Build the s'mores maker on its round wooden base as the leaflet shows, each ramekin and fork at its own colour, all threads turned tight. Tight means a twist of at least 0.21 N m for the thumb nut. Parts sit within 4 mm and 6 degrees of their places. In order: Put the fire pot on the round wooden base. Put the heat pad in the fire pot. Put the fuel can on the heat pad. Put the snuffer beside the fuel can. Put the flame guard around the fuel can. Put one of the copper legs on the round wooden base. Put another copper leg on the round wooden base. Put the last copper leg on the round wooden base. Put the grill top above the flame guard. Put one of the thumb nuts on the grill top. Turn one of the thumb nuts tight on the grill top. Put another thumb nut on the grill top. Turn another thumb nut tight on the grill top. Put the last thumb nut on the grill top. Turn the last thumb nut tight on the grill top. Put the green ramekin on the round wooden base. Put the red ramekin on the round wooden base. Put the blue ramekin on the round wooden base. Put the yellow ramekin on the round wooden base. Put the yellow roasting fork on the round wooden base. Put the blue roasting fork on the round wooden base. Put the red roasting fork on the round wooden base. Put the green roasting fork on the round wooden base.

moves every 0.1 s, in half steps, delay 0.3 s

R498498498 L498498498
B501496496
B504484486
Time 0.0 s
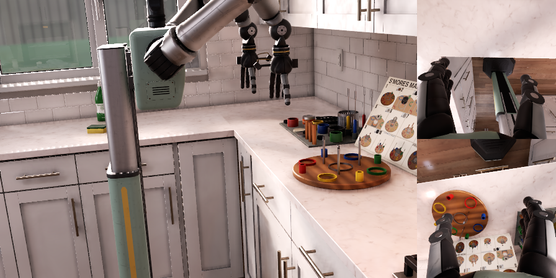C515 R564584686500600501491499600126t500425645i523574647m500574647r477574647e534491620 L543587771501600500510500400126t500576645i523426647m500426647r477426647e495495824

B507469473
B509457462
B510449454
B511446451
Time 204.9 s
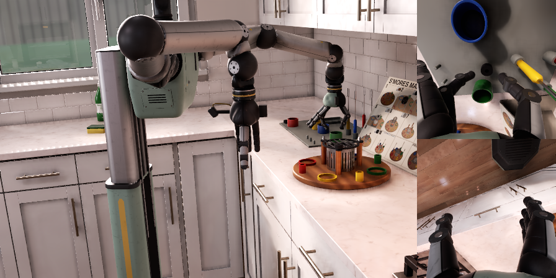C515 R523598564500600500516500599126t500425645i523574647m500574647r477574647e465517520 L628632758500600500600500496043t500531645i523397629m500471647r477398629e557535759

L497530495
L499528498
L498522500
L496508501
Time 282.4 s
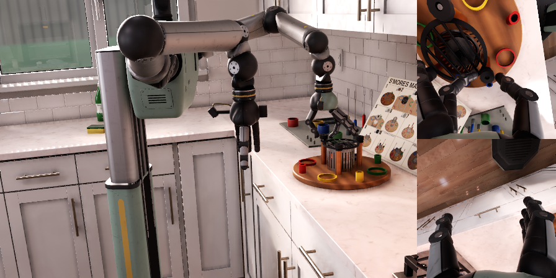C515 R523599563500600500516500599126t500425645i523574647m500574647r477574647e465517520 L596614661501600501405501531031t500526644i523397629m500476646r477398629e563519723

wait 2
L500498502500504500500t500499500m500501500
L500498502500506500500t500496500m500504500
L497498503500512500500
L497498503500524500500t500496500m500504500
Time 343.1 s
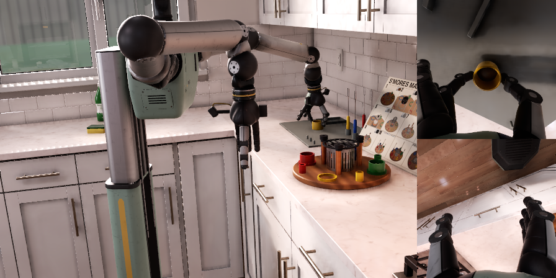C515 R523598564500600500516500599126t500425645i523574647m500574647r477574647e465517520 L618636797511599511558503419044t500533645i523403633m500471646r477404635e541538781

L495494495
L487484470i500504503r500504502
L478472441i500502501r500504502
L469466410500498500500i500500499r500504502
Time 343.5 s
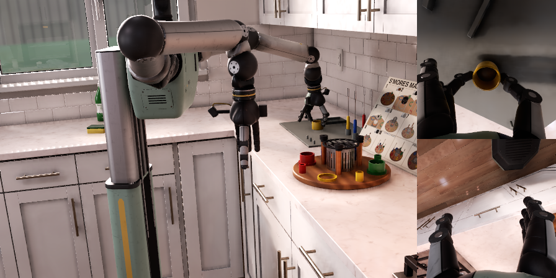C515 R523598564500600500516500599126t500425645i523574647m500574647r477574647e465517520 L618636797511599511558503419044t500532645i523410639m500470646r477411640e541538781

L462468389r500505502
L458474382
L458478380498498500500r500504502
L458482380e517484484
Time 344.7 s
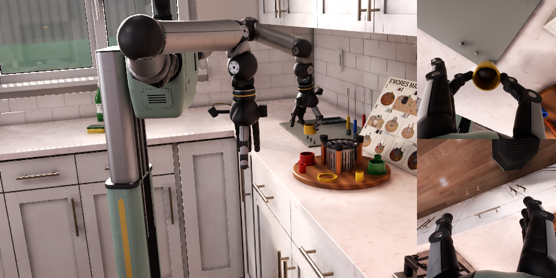C515 R523598564500600500516500599126t500425645i523574647m500574647r477574647e465517520 L597624733512599511560502420044t500532645i523417644m500470646r477421645e544527777

L464486383e539466405
L464486381500502500500e536476400
L465488378500502500500e530470384
L469492379e524476382
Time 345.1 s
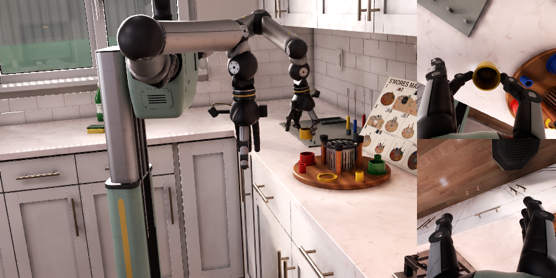C515 R523598564500600500516500599126t500425645i523574647m500574647r477574647e465517520 L588621706512599511559501420044t500532645i523417644m500470646r477421645e554520759

L475494378e518494387
L485498381498498501500e512510388
L492504376498496501500e501502374
L504512377500492500500e490502368
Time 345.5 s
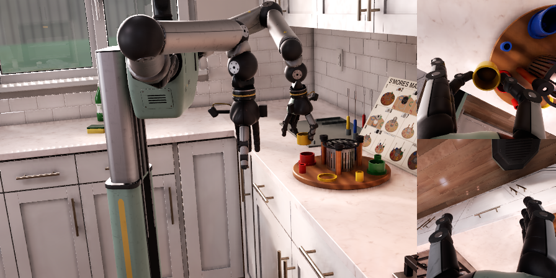C515 R523598563500600500516500599126t500425645i523574647m500574647r477574647e465517520 L581619678512599511558502419044t500532645i523417644m500470646r477421645e561514734

L516518380500492500500e484518370
L526528383500492502500
L535530393498490500500
L536528414499490498500e472562400
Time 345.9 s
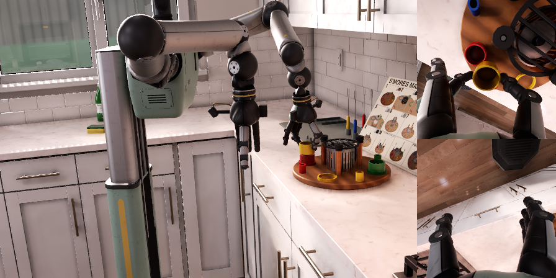C515 R523599563500600500516500599126t500425645i523574647m500574647r477574647e465517520 L580620651511599511561502421044t500532645i523417644m500470646r477421645e561514707

L531522442499492498500
L517514473
hold
hold
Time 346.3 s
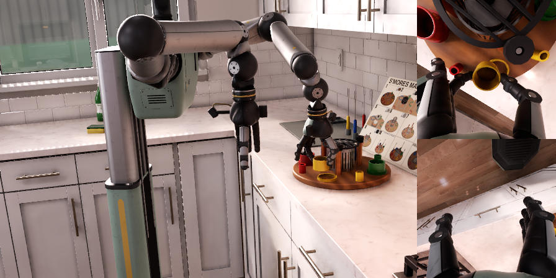C515 R523599563500600500516500599126t500425645i523574647m500574647r477574647e466517520 L587627627509599512567503426044t500532645i523417644m500470646r477421645e555525682

L499496504
hold
L498500501
L499504504
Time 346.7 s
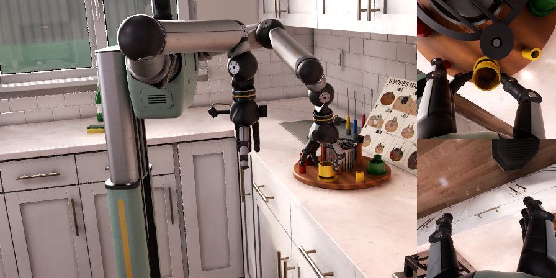C515 R523599563500600500516500599126t500425645i523574647m500574647r477574647e466517520 L589629623510599512568502427044t500532645i523417644m500470646r477421645e554528677

L499510506
L499516506
L499518504
L497510503500500500500
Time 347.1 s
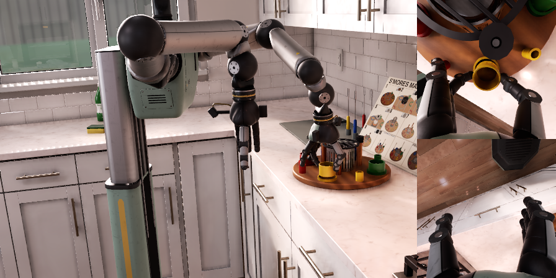C515 R523599563500600500516500599126t500425645i523574647m500574647r477574647e465517520 L589629623510599512568502427044t500532645i523417644m500470646r477421645e553529677

L497502503
hold
hold
Lt500488497i500496497m500519495r500501500
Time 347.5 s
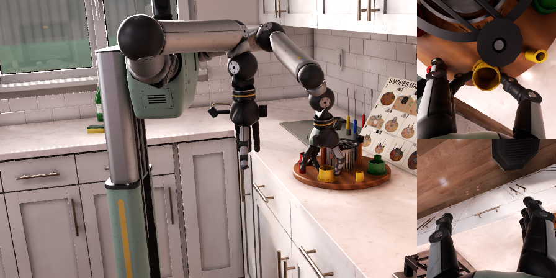C515 R523599563500600500516500599126t500425645i523574647m500574647r477574647e466517520 L590632623510599512568502427044t500532645i523417644m500470646r477421645e554531677

Lt500496499i500498499m500507499r500501500
Lt500501500i500499500m500499500r500499500
Lr500499500
hold
Lt500501500m500499500
Lt500503500i500497498m500497500r500496498
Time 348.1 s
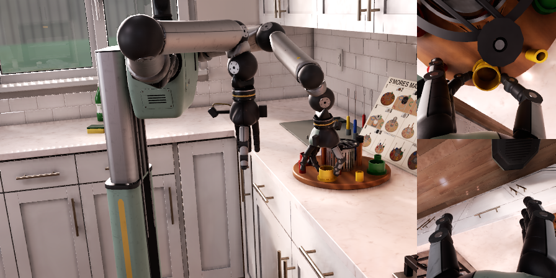C515 R523599563500600500516500599126t500425645i523574647m500574647r477574647e466517520 L589633623510599512568502427048t500534645i523417644m500468646r477421645e554531677

Lt500506500i500492495m500494500r500489494
Lt500506500i500487491r500484490
Lt500503500i500487491m500497500r500484489
Li500491493r500488491
Li500493494r500491493
hold
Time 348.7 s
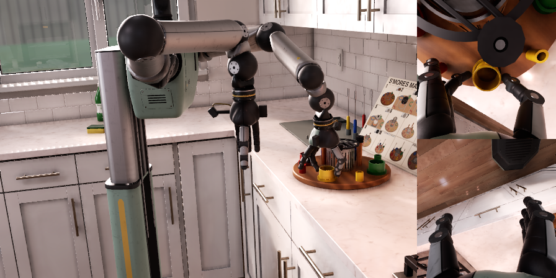C515 R523599563500600500516500599126t500425645i523574647m500574647r477574647e466517520 L589633623510599512568502427057t500538645i523409639m500464646r477412640e554531677

Li500497497
hold
Li500497497r500499499
Li500496496
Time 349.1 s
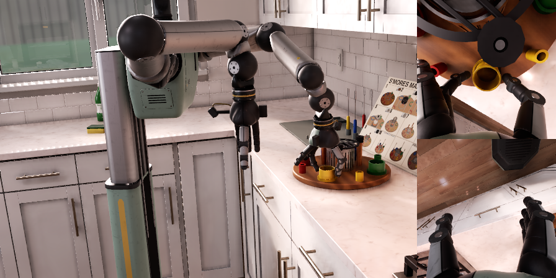C515 R523599563500600500516500599126t500425645i523574647m500574647r477574647e466517520 L589633623510599512568502427058t500539645i523400632m500463646r477398630e554531677

Li500496496
L499498506
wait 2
L497498503
hold
L497488503
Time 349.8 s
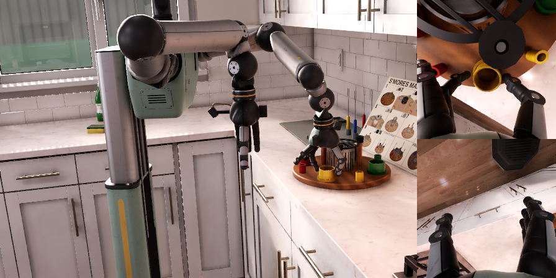C515 R523599563500600500516500599126t500425645i523574647m500574647r477574647e466517520 L590633624510599512568502427058t500539645i523400632m500463646r477398629e554531677

L499472504
L499460504
L498460501
L496472501
L497486503
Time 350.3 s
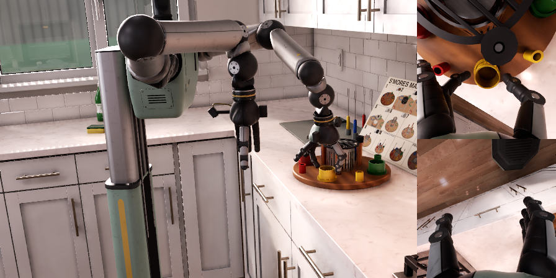C515 R523599563500600500516500599126t500425645i523574647m500574647r477574647e466517520 L590629624510599512568502427058t500539645i523400632m500463646r477398629e554529678

hold
hold
L487480528500496502500t500498500i500497497m500502500
L474462555497492505500t500495500m500505500
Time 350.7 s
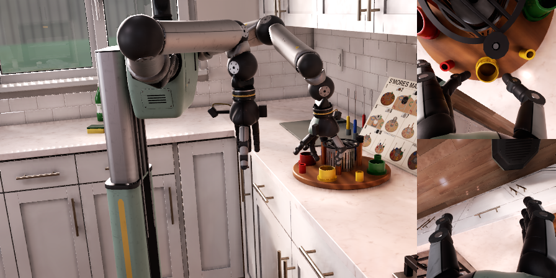C515 R523599563500600500516500599126t500425645i523574647m500574647r477574647e466517520 L589624624510599512568502427058t500539645i523400632m500463646r477398629e554526678

L473448582492488506500t500492500m500508500e527444596
L476446601492484506500t500489500i500497497m500510500e521440613
L487448614492478508500t500488500m500511500e517454628
L500454622489472510500t500494499i500497498m500510498r500501501e512474637
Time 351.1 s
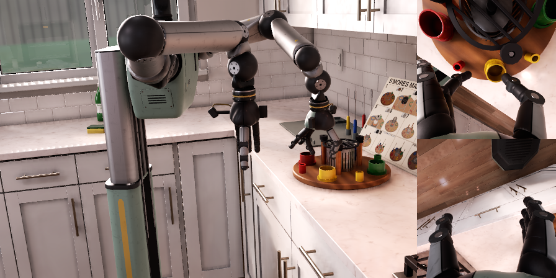C515 R523599563500600501516499599126t500425645i523574647m500574647r477574647e466517520 L586619631507599511571502430053t500537645i523401632m500466646r477398629e557522686

L513464625489468512500t500500501i500496497m500500501r500499500e503486641
L522476625487466511500t500499500m500500501
L528486625487464509500t500497499m500504499r500501500
L532492626486460507500t500486496i500502501m500520493r500503503
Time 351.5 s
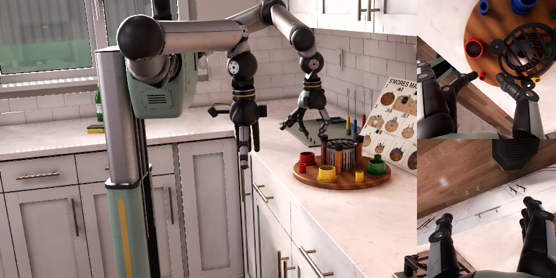C515 R523598563500600500516500599126t500425645i523574647m500574647r477574647e465517520 L585608656501600503582501443031t500527644i523400632m500477646r477398629e561511715

L534498626484458506500t500498500i500499499m500501500r500499499
L535504622484458506500t500496499i500499499m500505499r500498498
L538508625483456504500t500504502m500491503r500497497e455530602
L539512621481458501500i500496496m500494502r500497497
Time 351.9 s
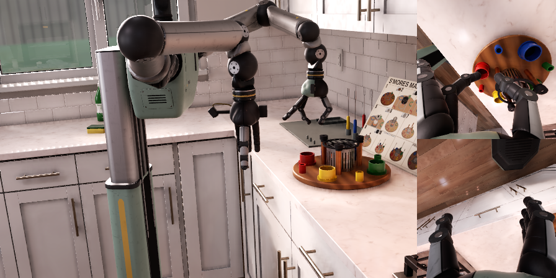C515 R523599563500600500516499599126t500425645i523574647m500574647r477574647e465517520 L592606683495600491595502469017t500521643i523401632m500486643r477401632e557513746

L540512620482458499500
L540514620484456500500
L542514620482456497500
L543514616483456494500
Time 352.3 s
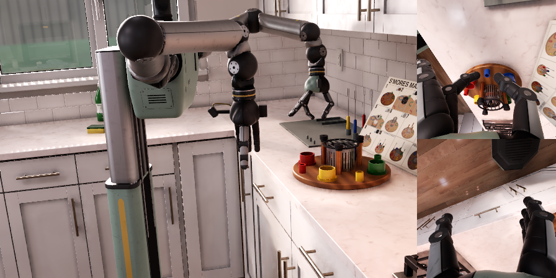C515 R523598564500600500516500599126t500425645i523574647m500574647r477574647e465517520 L601608710498597476600502501026t500523645i523401632m500479646r477400632e547520770

L547516617483456494500
L551516614484458492500
L557518609486462490500
L563518603486466490500
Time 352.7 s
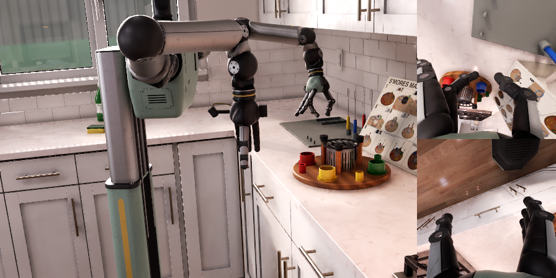C515 R523598564500600500516500599126t500425645i523574647m500574647r477574647e465517520 L611612736510593464594503534028t500524645i523401632m500478647r477400632e536528785

L569518592488468491500
L571516576490472491500
L568512550492478492500
L559510527494486492500
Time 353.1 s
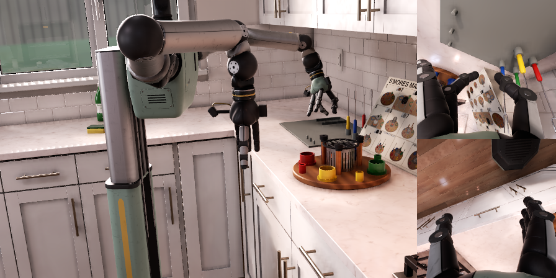C515 R523598564500600500516500599126t500425645i523574647m500574647r477574647e465517520 L625616759526587458581504558028t500524645i523401632m500478647r477400632e531534790

L535504509498492493500
hold
hold
hold
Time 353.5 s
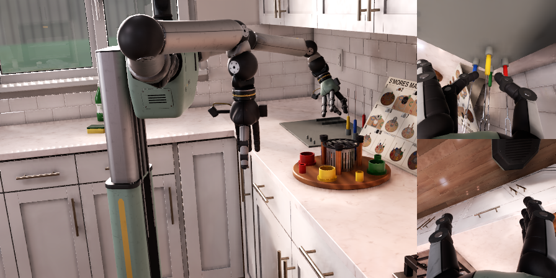C515 R523598564500600500516500599126t500425645i523574647m500574647r477574647e465517520 L639619770536583457572504569028t500524645i523401632m500478647r477400632e538539784

hold
hold
L499498496
L500498494
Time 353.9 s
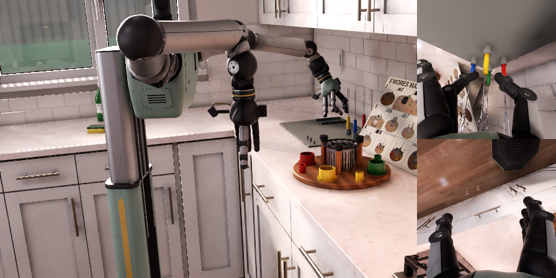C515 R523598564500600500516500599126t500425645i523574647m500574647r477574647e465517520 L639619770538583458572503570028t500524645i523401632m500478647r477400632e538539784

hold
hold
L497500497
L501508494
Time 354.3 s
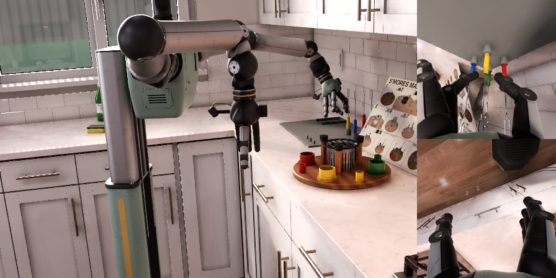C515 R523598564500600500516500599126t500425645i523574647m500574647r477574647e465517520 L640619769538583458572503570028t500524645i523401632m500478647r477400632e538539784

L504516491
L507522487
L508522485
L507520487
L505516489500500500500
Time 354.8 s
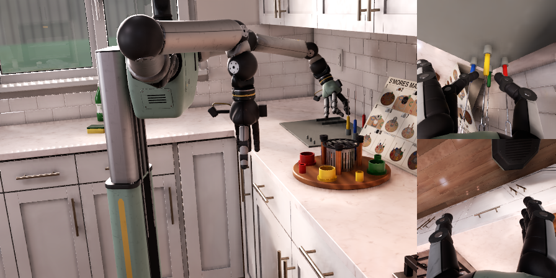C515 R523598564500600500516500599126t500425645i523574647m500574647r477574647e465517520 L641621768538583458572503570028t500524645i523401632m500478647r477400632e540541783

L502508492
hold
hold
hold
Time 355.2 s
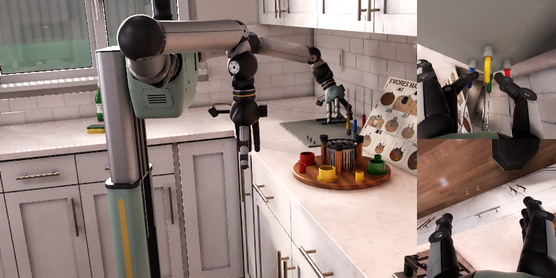C515 R523598564500600500516500599126t500425645i523574647m500574647r477574647e465517520 L643626765537583458572503569028t500524645i523401632m500478647r477400632e542543780

hold
hold
L496496501
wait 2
L498498500
hold
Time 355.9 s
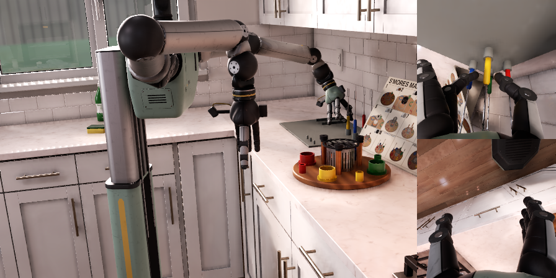C515 R523598564500600500516500599126t500425645i523574647m500574647r477574647e465517520 L643626765537583458572503569028t500524645i523401632m500478647r477400632e542543780

Lt500498500m500502500r500497497
Lt500495500m500505500
Lt500491500m500509500
Lt500495500m500505500
Lt500495500m500505500
Lt500499500m500501500
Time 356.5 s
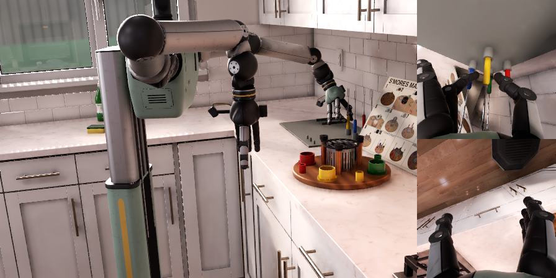C515 R523598564500600500516500599126t500425645i523574647m500574647r477574647e465517520 L643626765537583458572503569025t500522645i523401632m500480647r477401632e542543780

Lt500494498i500497498m500510496r500498498
Lt500499500i500496497m500502500r500496497
Lt500498499m500502499
Lt500493497i500501500m500510496r500498498
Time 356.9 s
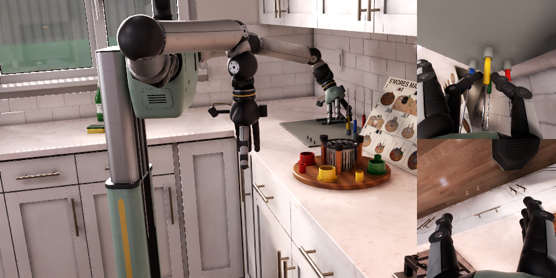C515 R523598564500600500516500599126t500425645i523574647m500574647r477574647e465517520 L643626765537583458572503569012t500516645i523401632m500486647r477401632e542543780

Lt500487495i500504504m500520491r500504503
Lt500485494i500507505m500522490r500506505
Li500506505m500521490r500506505
Li500507505m500520490r500506505
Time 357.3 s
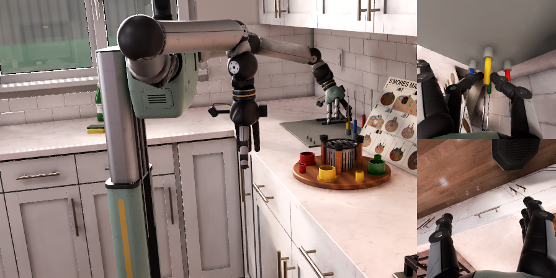C515 R523598564500600500516500599126t500425645i523574647m500574647r477574647e465517520 L643626765537583458572503569008t500515644i523401632m500489646r477399631e542543780

Lt500488495i500507504m500519491r500507505
Li500506504m500518492r500507505
Lt500489495i500505503m500517492
L496494499t500490496i500506503m500516493r500504503
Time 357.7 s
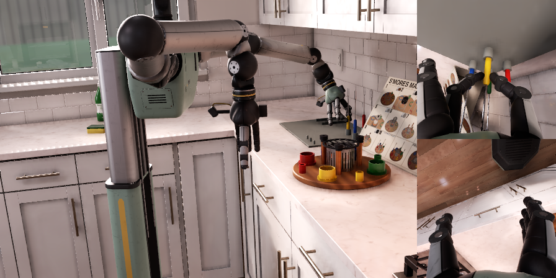C515 R523598564500600500516500599126t500425645i523574647m500574647r477574647e465517520 L643626765537583458572503569007t500514644i523409638m500489646r477406636e542543780

L496478499i500504502e500484500
L498462500i500504502r500501500
L498456500i500504502m500515493r500499499
L496462499
